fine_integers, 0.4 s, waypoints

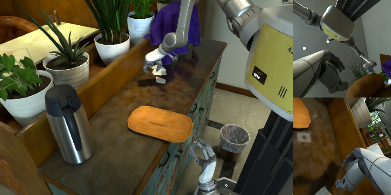R 345 -586 1056, -10 -35 -93, 98 -17 -4, 27, tips 14 21 134, 16 81 136, 7 47 81, -11 43 72. L 318 -71 977, 27 -92 30, 38 -19 -91, 38, tips 14 -24 134, 24 -77 136, 7 -77 136, -11 -78 131. Camera 681 456 1703, -22 -76 -61, -96 29 -2
34474,-58637,105635,22154,18726,-4554,2680,1371,2091,13393,1637,8070,13576,673,4712,8061,-1076,4343,7177,31827,-7110,97682,279,16238,-21098,3756,1415,-2365,13404,2441,-7739,13555,676,-7742,13568,-1123,-7822,13131

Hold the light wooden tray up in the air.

29894,-60935,105100,25951,16275,-4217,2678,1343,2112,13390,1626,8084,13576,669,4696,8097,-1098,4344,7212,35032,-10567,95463,-2586,17852,-21288,3787,1444,-2343,13407,2465,-7698,13532,673,-7751,13603,-1125,-7860,13134
